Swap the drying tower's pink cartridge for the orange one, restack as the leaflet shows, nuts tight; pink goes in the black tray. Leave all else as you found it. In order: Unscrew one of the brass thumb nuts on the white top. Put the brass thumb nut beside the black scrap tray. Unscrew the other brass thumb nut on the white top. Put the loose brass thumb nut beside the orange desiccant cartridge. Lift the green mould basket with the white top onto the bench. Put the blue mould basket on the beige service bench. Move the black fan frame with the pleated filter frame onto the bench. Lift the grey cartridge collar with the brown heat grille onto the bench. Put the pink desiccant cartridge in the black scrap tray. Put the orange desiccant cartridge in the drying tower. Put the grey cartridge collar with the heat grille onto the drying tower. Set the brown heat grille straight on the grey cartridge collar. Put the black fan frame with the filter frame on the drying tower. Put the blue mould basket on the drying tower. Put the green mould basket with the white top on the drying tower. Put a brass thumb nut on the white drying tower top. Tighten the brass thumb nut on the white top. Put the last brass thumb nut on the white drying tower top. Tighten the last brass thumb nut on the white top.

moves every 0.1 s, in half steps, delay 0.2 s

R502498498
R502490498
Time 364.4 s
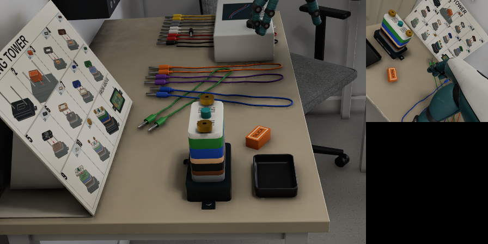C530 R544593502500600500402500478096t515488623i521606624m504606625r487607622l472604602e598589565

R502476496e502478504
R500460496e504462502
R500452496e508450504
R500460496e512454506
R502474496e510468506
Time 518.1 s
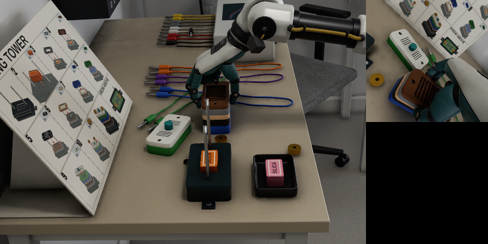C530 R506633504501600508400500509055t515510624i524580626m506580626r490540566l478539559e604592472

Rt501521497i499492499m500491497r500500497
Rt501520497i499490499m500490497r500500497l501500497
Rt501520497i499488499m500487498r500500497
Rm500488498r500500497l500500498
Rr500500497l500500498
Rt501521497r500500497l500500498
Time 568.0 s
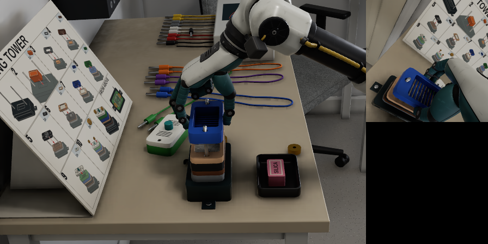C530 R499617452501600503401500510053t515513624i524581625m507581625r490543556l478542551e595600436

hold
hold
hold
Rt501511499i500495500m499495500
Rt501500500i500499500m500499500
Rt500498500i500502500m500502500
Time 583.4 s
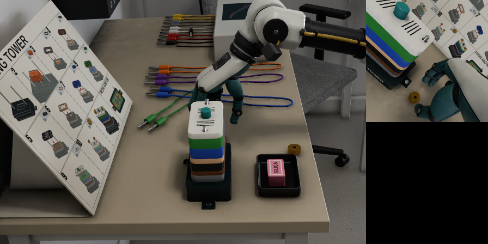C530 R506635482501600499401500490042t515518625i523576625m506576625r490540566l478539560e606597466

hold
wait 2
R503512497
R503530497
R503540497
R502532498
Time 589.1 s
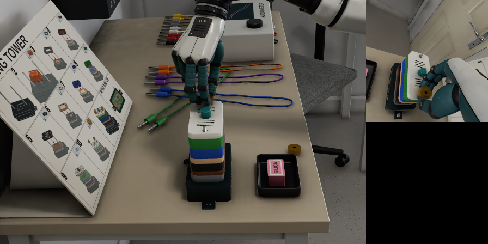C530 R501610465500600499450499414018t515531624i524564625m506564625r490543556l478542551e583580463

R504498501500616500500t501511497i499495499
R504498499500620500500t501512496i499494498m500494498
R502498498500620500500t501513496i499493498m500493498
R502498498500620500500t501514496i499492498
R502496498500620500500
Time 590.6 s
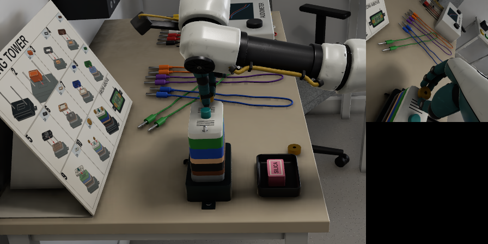C530 R500610465499600500521500598019t514530624i523563625m506564625r490543556l478542551e574583427

R504496499500446500500t501497500i500505500m500504500
R504498499500408500500t501495500i500506500m500506500r500498502l500499502
R506498499500388500500t500495500r500499504l500499503
R504496499500380502500t500497500r500498507l501498506
R504496499500378502500l500500504
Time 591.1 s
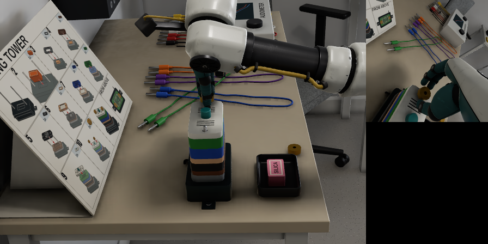C530 R500610465500600499493501600029t515525624i524569625m506569625r490542557l478541552e576585427

R502496500500378502500r500500503l500500502
R502496500502378500500r500500502l500500502
R502496498502378500500r500500502
R502496498500380500500
R504496499498380500500r500500502l501500501
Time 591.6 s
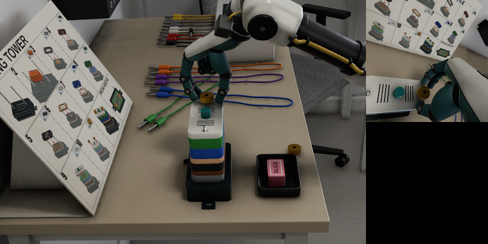C530 R501610465500600500411500545032t515523624i524570625m506571625r490541564l478540557e592598439

R504496499498380500500r500499501
R502496500498380500500t500504501i499495501m500494501l501499501
R500496500498382500500i499492501m500491501
R500494500498390500500t500504500i500496500m500495500
R502494500498422500500t500506499i500499499m500499499
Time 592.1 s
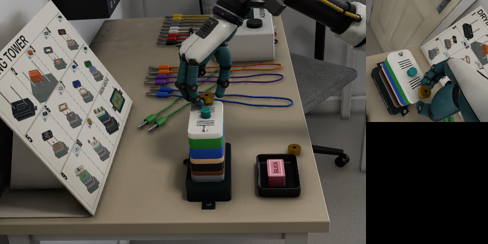C530 R501610466500600501416500447028t515525625i524568626m506568626r490540566l479539559e593591462

R504494499498462500500t500504499i500496499m500498499
R506496499500522500500t501509498i499493499m500495499r500501498l500501499
R506496499500574498500t501513496i499490498m500492497r500500497l500500497
R506498499500606498500t501514496i498490497m500492497r500500497l501500497
R505496497500618500500t503514496i498490497m499491497r500500497l501500497
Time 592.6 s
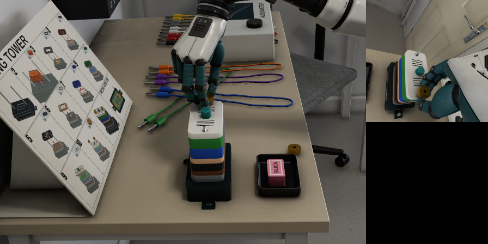C530 R500610466500600500430500428019t514531624i524565626m506564625r490540564l479539558e589585464

R503496497500622500500r500500497
R503496497500622500500r500500497l500500498
R502496498500622500500r500500497l500500498
R501496496500626500500m500493497l500501498
R501496496502626498500r500501497l500501498
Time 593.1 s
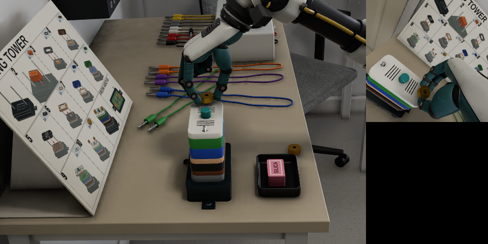C530 R501610465500600499400500509018t515531624i524565626m506563625r490540560l479539554e596596454

R501496496502624498500
R499496496502624498500
R500496498502624500500r499501499l500501499
R500496498502622500500
R500494498502620500500
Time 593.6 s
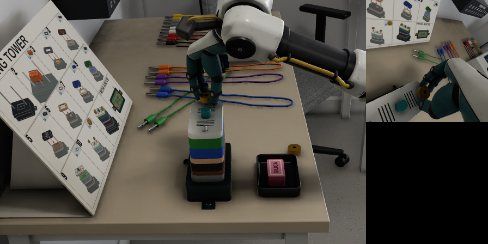C530 R501610465500600498468501595018t515530624i524564625m506562625r490541557l479541552e583592429

R500494498502600498500t501509498i499496499m500497499
R500494498502562498500t501501500i500499500m500499500
R502494500502512500500t501498500i500502500m500502500
R504496499500456500500t502496500i500505500m500503500
R503496497500416500500t502494500i500507500m500507500r500500502l500499501
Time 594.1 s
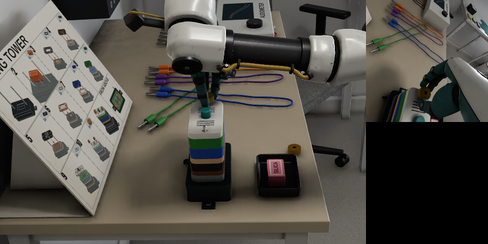C530 R500610465500600500532500595021t513528624i524564625m506563625r490542556l478541551e570577427

R505496497500394500500t501495500m500507500r500500504l500500503
R503496497500382502500t500498500r500499503l500499503
R504496499502378502500m501502500r500499506l501498506
R504494499502378502500m501500500
R504494499500378502500r500500504l501499504
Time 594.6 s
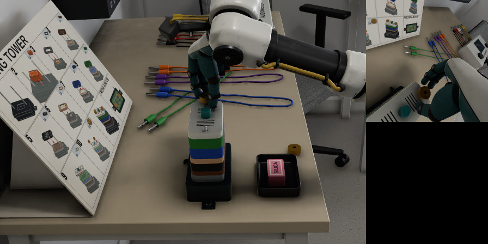C530 R501610465500600499448501585033t515523624i524571625m506571625r490540561l478540555e586595431

R502494500500376500500r500500502
R502496500500378500500r500500502
R502496500500380500500r500500501
R502496500498380500500
R502496500498380500500t500505500i500495500m500496500
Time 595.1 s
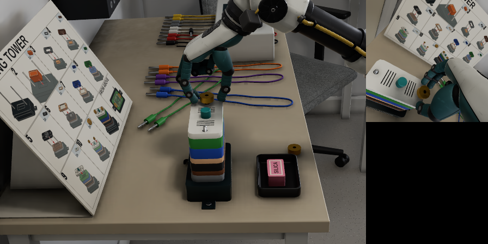C530 R501610466500600501400500499033t515523624i524571625m507571625r490540566l479539559e595596453

R502494500498382500500m500495500
R500494500498388500500i500495500m500495500
R500494500498414500500t500504500i500499500m500495500
R502494498498450500500t500504500m500501500
R505496497500510500500t500499500i500498500m500499500
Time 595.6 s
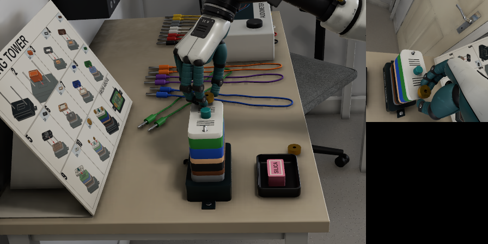C530 R500610466500600500437500422024t515528624i524567626m506566625r490540566l479539559e588585464

R506496499500566500500t500503499i499495499m500497499r500500499
R506496499500604500500t501506498i499494498r500500497l500500498
R503496497500618500500t501508498i499494498m500495498l501500497
R502496498500620500500t501508498i499493498m499494498r500500497
R502496498500620500500t501509497i499493498m499493497r500500497l501501497
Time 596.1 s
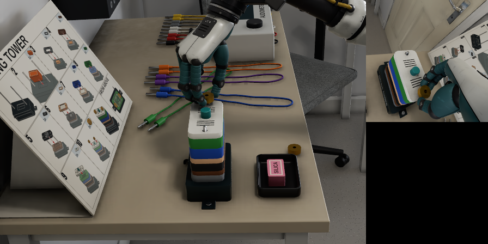C530 R501610466500600500415500448019t515531624i524566625m507566626r490540564l479539558e591588464

R502494498500618500500t501512496i499492498m500493497
R502496498500622500500t501510497i499493498m500495498r500500497l500500498
R502494498502624500500t501512497i499492498m500494498l500500498
R502494498502624500500t501514496r500501497l500501498
R500494498502622498500i498492498l500501498
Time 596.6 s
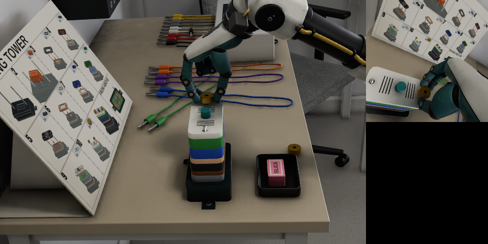C530 R501611465499600499411500546018t515531623i524564625m506564625r490540560l479539554e594598444

R500494500502622498500r500501498
R500494500502620500500r500501498l500501499
R500494500502618500500t502509498i499495499m500496499
R502494500502602500500t501506498i499497499m500497499
R502494500502568500500t501502500i500499500m500499500r500500501l500499500
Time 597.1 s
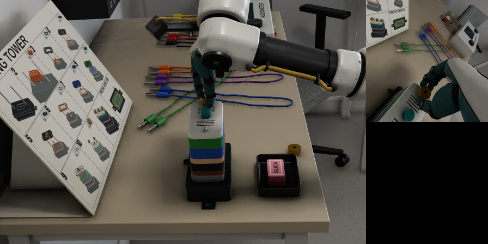C530 R500611465500600499495501600018t514531624i524564625m506564625r490542557l478541551e579589428

R502494500500534500500t500499500i500502500m500501500r500499501
Rt501497500i500504500m500504500
Rt501495500i500506500m500506500r500500501l501500501
R504498499500500500500t501495500i500505500r500498503l501498502
Rr500499506l501499505
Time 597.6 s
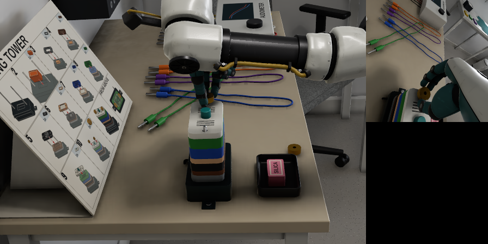C530 R500610465500600500536500593026t514526624i524568625m506568625r490541557l478540552e570576427

hold
Rl500500503
R502496498500488500500r500500502l500500502
R503496497500454500500r500500502l500500502
R503498497500420500500
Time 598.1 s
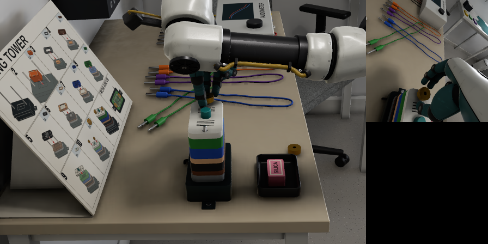C530 R500610465500600500535500594032t514523624i524571625m506570625r490540563l479539557e570576427

R505498497500396502500r500500502l500500502
R504496499500384502500
R504496499500378502500
R504494499502378502500
R504496499502378502500
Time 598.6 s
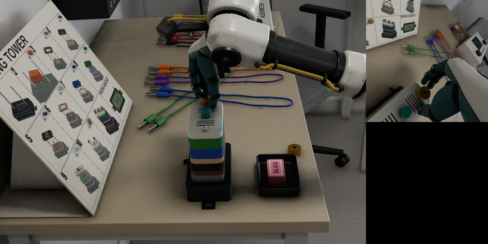C530 R501610465500600499461501592033t514523624i524571625m506570625r490540566l478539560e582591429

R502496500500378500500
R502496500500378500500
R502494500500380500500
R502496500500380500500
R502496500498380500500t501502500i500498500m500498500
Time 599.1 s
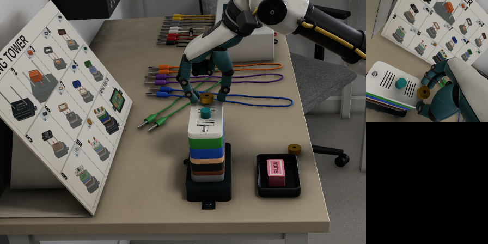C530 R501610466500600501400500502033t514523624i524571625m506570625r490540566l478539560e595597453

R502496500498380500500t501504500i500495500m500495500
R500494500498384500500t500504500i500495500m500495500
R500494498498406500500t500504500i500495500m500495500
R502494498498444500500t500503500i500499500m500499500
R505496497500498500500t500503501m500501500
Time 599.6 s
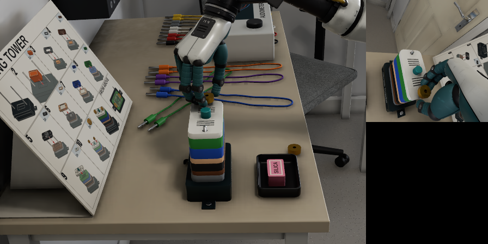C530 R500610466499600500440500420024t515527624i524567626m506565625r490540566l478539560e586583464

R506496499500556498500t500503501i500501500
R506496499500596498500t500502499i500497499m500498499
R503496497500616500500t501507497i499493498m500494498r500501498l500501498
R501496496500618502500t501513496i498490498m500491497r500500497l501500497
R501496496500620500500t501514496i498490498m500490497l501501497
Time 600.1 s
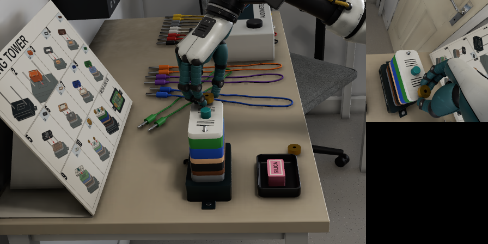C530 R501610466500600500411500454020t515531624i524566625m506566625r490540566l478539559e593591462

R502496498500620500500r500500497l501501497
R502496498500622500500t501515495r500500497
R502496498502624500500r500500497l500500498
R502496498502624498500r500500497l500500498
R500496498502622498500
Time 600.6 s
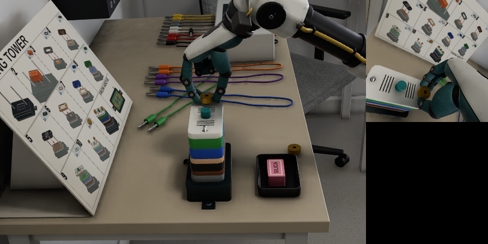C530 R501610465499600499414500552018t515531624i524564626m507564625r491540561l479540555e592598440

R500496500502622498500r500501497l500501498
R500494500502622500500
R500494500502620500500
R502494500502610500500t502512497i499495498m500495498l500500499
R502494500500576500500t501504499i500498499m500498499l500499500
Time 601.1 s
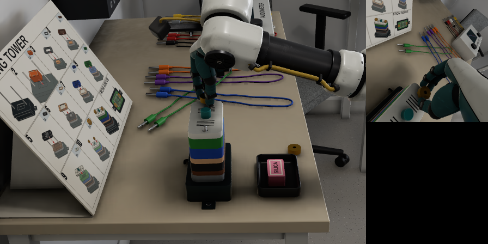C530 R500610465500600499490501600018t514530624i524564625m506563625r491541558l479541552e580589428

Rt501499500i500501500m500501500r500500501l500500501
R504494499500476500500t500497500i500503500m500503500
R504496499500430500500t501496500i500506500m500505500
R505498497500398500500t501494500i500507500m500506500r500500502l500500502
R504498499500384500500t501496500i500504500r500498503l500500503
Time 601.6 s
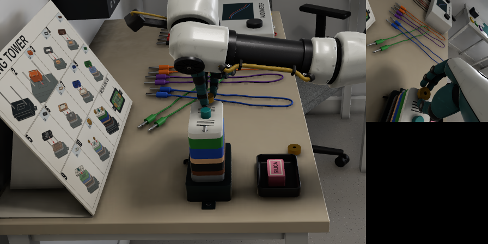C530 R500610465500600500521500598023t514527624i524566625m507566625r491541558l478541553e571579427

R504496499500378502500m500502500r499499506l501498505
R504496501500378502500
R504496499502378502500l500499503
R502496500502376500500r500501502
R502496498500376500500l500500501
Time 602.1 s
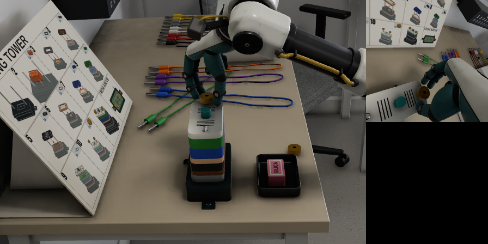C530 R501610465500600500423500564033t515523624i524571625m507571625r490539565l479539558e590598437

R502496500498380500500
R502498500498382500500
R502496500500380500500
R502496500498382500500t500509500i500495500m500495500
R502494500498384500500
